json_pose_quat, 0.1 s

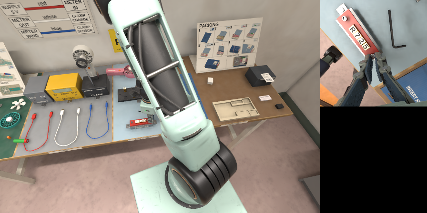R 373 15 54, 1 0 -100, 86 -51 1, 9. Base. Camera -13 110 754, 52 -19 -83, -35 -94 0
{"arm": {"position": [0.373, 0.015, 0.054], "rotation": [0.003, 0.869, 0.495, 0.006], "gripper": 0.009}, "base": [0.000, 0.000, 0.000]}

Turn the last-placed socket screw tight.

{"arm": {"position": [0.371, 0.017, 0.054], "rotation": [0.005, 0.959, 0.283, 0.005], "gripper": 0.000}}
